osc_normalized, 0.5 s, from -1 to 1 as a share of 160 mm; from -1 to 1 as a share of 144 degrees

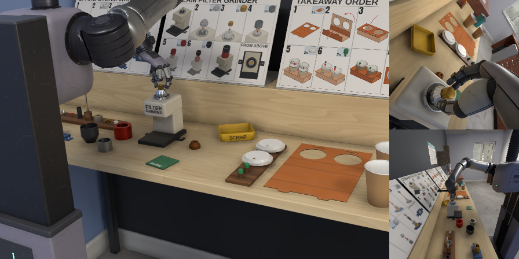R 476 -17 176, 0 1 -100, -16 -99 -1, 28, tips 13 19 105, 19 59 105, 5 60 105, -8 34 55. Base. Camera -827 -889 603, 81 47 -35, 49 -87 -5

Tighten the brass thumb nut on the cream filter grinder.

[0.001, -0.002, -0.001, 0.001, -0.001, 0.414, 0.29, 0.000, 0.000, 0.000, 0.000, 0.000, 0.000, 0.000, 0.000, 0.000, 0.000, 0.000, 0.000, 0.000, 0.000, 0.000]
